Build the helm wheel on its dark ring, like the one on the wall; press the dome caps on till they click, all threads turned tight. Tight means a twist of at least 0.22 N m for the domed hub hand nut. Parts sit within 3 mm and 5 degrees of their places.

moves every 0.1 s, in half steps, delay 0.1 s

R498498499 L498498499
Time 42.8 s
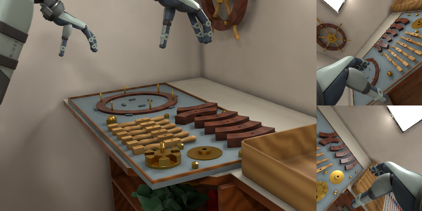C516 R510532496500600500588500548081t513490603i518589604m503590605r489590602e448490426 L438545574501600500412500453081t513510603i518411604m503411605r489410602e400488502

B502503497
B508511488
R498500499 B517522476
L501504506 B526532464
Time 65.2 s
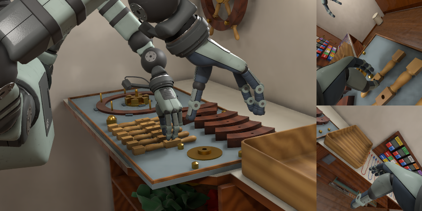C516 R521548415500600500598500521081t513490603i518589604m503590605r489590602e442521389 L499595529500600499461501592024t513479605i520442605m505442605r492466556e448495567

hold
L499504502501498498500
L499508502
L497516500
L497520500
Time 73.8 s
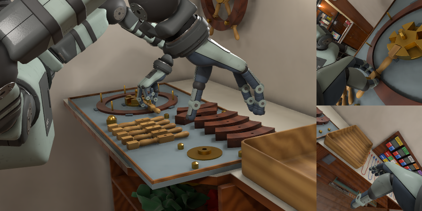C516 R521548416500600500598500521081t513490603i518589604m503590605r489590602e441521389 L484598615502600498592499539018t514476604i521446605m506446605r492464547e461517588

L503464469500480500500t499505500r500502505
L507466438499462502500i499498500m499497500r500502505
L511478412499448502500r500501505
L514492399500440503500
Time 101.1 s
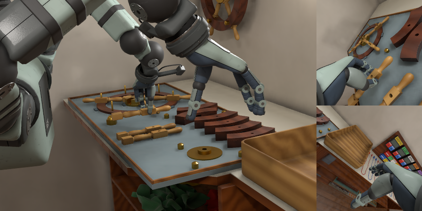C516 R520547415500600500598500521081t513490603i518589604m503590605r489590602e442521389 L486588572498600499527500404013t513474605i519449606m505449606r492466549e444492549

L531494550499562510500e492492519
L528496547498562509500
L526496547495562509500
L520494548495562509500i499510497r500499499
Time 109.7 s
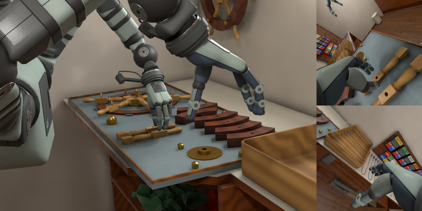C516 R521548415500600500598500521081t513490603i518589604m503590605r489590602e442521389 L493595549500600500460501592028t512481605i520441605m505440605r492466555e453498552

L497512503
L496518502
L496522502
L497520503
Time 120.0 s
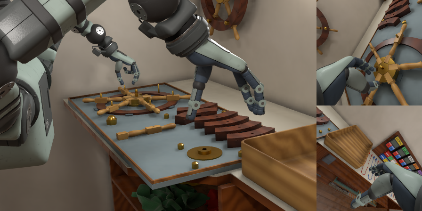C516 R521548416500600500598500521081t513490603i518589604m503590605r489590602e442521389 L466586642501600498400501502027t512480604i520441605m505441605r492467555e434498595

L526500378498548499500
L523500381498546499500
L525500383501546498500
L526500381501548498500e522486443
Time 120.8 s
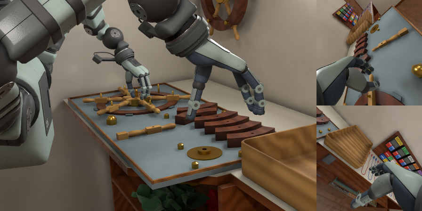C516 R521548416500600500598500521081t513490603i518589604m503590605r489590602e442521389 L478586591501600499424501565027t512481604i520441605m505441605r492467556e445493569

L525502383500546500500
L524508384500546500500e511504446
L521524400500540500500e516510462
L517536420498532499500e530520470
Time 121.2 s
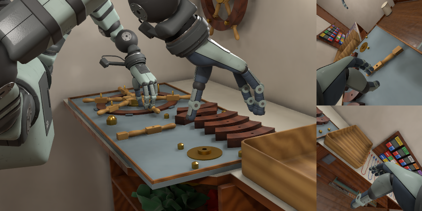C516 R521548415500600500598500521081t513490603i518589604m503590605r489590602e442521389 L484587566500600500450500586027t512481604i520441605m505441605r492467556e448494557

L509540455498518499500
L503534484498508499500
L498520499
hold
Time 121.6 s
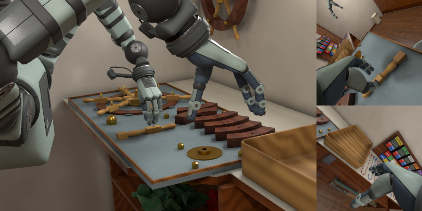C516 R521548415500600500598500521081t513490603i518589604m503590605r489590602e442521389 L486595558500600499461501592027t512481604i520441605m505441605r492467556e453498555

hold
hold
hold
hold
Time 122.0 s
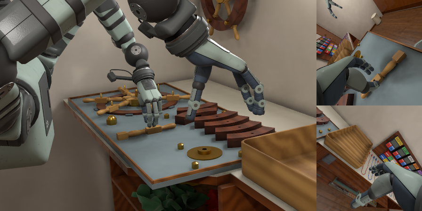C516 R521548415500600500598500521081t513490603i518589604m503590605r489590602e442521389 L486595558501600499460501592027t512481604i520441605m505441605r492467556e453498555

L499500504
L498500506
hold
hold
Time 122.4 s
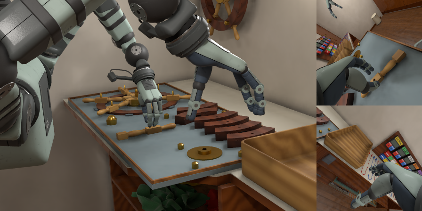C516 R521548415500600500598500521081t513490603i518589604m503590605r489590602e442521389 L486595558501600499460501592027t512481604i520441605m505441605r492467556e453498556

hold
L497506500
L497512500502500501500
L499518502
L499520502
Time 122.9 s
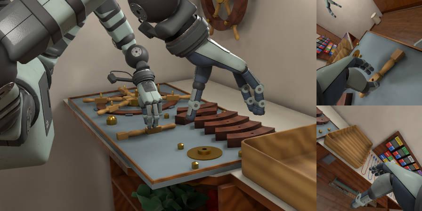C516 R521548415500600500598500521081t513490603i518589604m503590605r489590602e442521389 L486598558500600500460500592027t512481604i520441605m505441605r492467556e455499556

L499518502
L497514500
hold
L497502503
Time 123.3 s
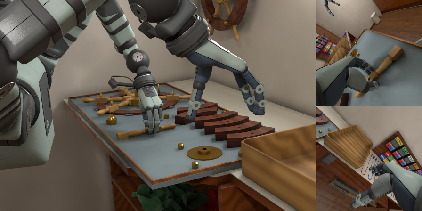C516 R521548416500600500598500521081t513490603i518589604m503590605r489590602e442521389 L486601558500600500460500592027t512481604i520441605m505441605r492467556e457501557

hold
hold
Lt500499500i500502500m500502500
Lt500496500i500505500m500505500
hold
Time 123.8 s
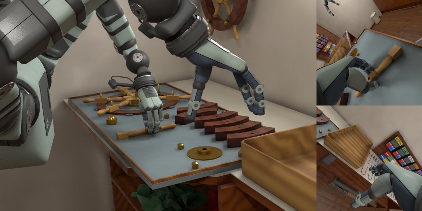C516 R521548415500600500598500521081t513490603i518589604m503590605r489590602e442521389 L486601558500600500460500592025t512480604i520442605m505443605r492467556e457501557

Lt500496500i500505500m500505500
Lt500496500i500505500m500505500
Li500505500m500505500
Lt500501500i500505500m500505500
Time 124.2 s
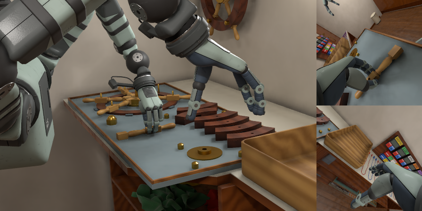C516 R521548415500600500598500521081t513490603i518589604m503590605r489590602e442521389 L486601558500600500460500592016t512476604i520448606m505448606r492467556e457501557

Lt501496499i499502499m500501499r500500499
Lt501489497i499504498m500503498r500500498
Lt502481494i499505497m499505496r500500497
Li499507498m499507497
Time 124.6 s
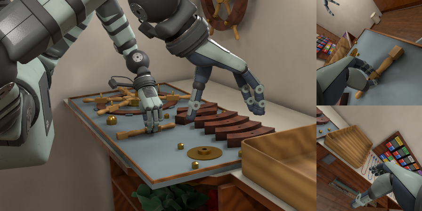C516 R521548415500600500598500521081t513490603i518589604m503590605r489590602e442521389 L486601558500600500460500592014t513475604i520449605m505449605r492467554e457501557

L497496500i499508498m499508497r500500497
L497490500
L497480500i498509497r500500498
L499468504r500500498
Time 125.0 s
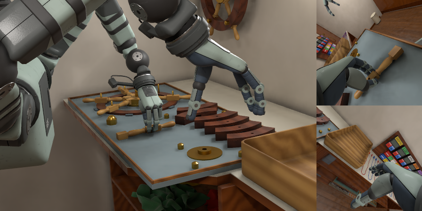C516 R521548415500600500598500521081t513490603i518589604m503590605r489590602e442521389 L486599558500600500460500592013t513474604i520449606m505449605r492467551e455500556

L499450517500498500500
L500436534503496500500r500500498
L502446567506492502500
L503464599509488505500
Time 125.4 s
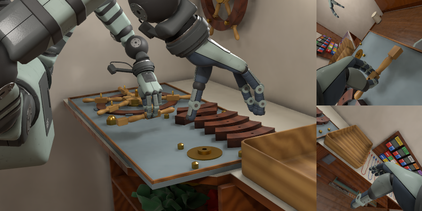C516 R521548415500600500598500521081t513490603i518589604m503590605r489590602e442521389 L486588565500600502458498591013t513474604i519449605m505449605r492467549e448494558

L505480616510486506500t501485495r500499499
L505486619512486505500e502510554
L505488619513486503500e504514555
L503488618513486503500e501514558
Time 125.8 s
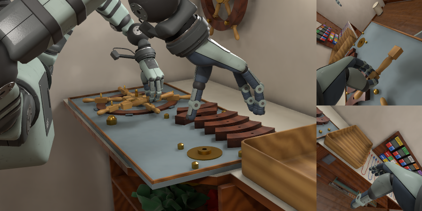C516 R521548416500600500598500521081t513490603i518589604m503590605r489590602e442521389 L487585590495599510449489585013t512474604i519449605m505449605r492466548e448495570

L503486618513486503500r500499499
L503486618513486503500
L505488616512486502500
L506488617512486502500
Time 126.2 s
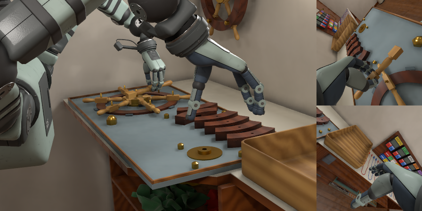C516 R521548416500600500598500521081t513490603i518589604m503590605r489590602e442521389 L488582615491598518441480578013t512474604i519449605m505449605r492465547e446499583

L505488616513486500500
L505486616514488502500
L505486616514488502500
L505486616514486502500
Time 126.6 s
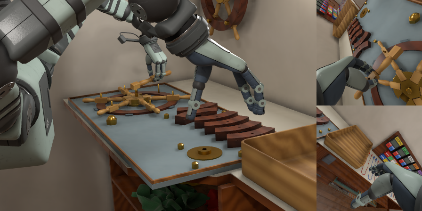C516 R521547416500600500598500521081t513490603i518589604m503590605r489590602e442521389 L489580640488596526435473570013t512474604i519449605m505449605r492465547e443506599

L505488616513486500500
L506494612513488500500
L502520585511490499500
L502544554508494499500
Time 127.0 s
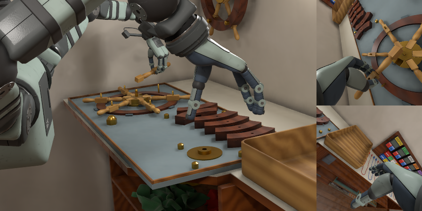C516 R521547416500600500598500521081t513490603i518589604m503590605r489590602e442521389 L490580662484593532429467562013t512474604i519449605m505449605r492465547e439520613

L502546523
L501536506t500485495r499499500
L498518499
hold
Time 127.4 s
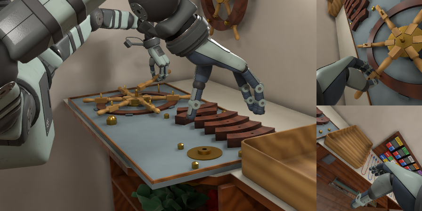C516 R521547416500600500598500521081t513490603i518589604m503590605r489590602e442521389 L490588665484593534428465561013t512474604i519449605m505449605r491464547e441525615

hold
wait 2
L498498496
L498496493
hold
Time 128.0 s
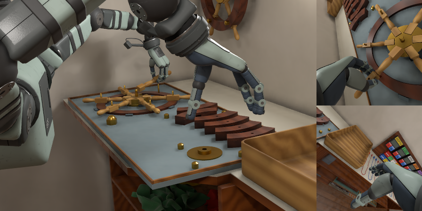C516 R521547416500600500598500521081t513490603i518589604m503590605r489590602e442521389 L490588665484593534428465561013t511474604i519449605m505449605r491464547e441524614

hold
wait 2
L498502499498498499500
L498508499497498500500
L497510500497496500500
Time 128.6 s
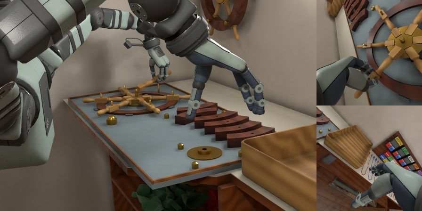C516 R521547416500600500598500521081t513490603i518589604m503590605r489590602e442521389 L491589665484593533428466560013t511474604i519449605m505449605r491464547e441525615

L497510500497496500500
L497510500
L498512499500498500500
L500510497500492500500
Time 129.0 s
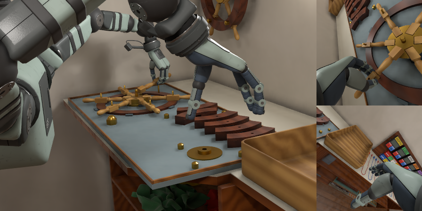C516 R521547416500600500598500521081t513490603i518589604m503590605r489590602e442521389 L490591665483593531427467559013t511474604i519449605m505449605r491464547e441526615

L500506497500486500500
L498500499497484495500
L497498500489486485500
L495502503481492479500
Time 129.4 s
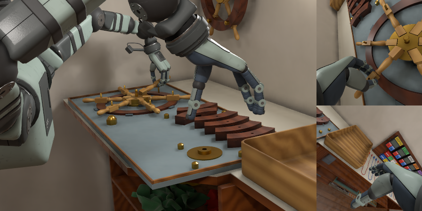C516 R521548416500600500598500521081t513490603i518589604m503590605r489590602e442521389 L491592665482594528421470553013t511474604i519449605m505449605r491464547e440525616

L492506506477500478500
L492510506477504481500
L495510506480504486500
L497508503482504490500
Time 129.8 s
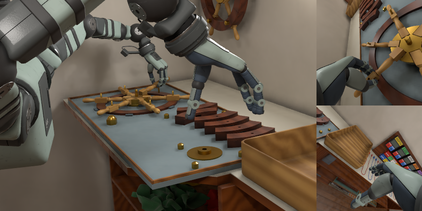C516 R521547416500600500598500521081t513490603i518589604m503590605r489590602e442521389 L490594665496599512418490556013t511475604i519449605m505449605r491464547e432535623

L496510502485504496500
L496512502488504498500
L499510502488504498500
L497510500491502498500
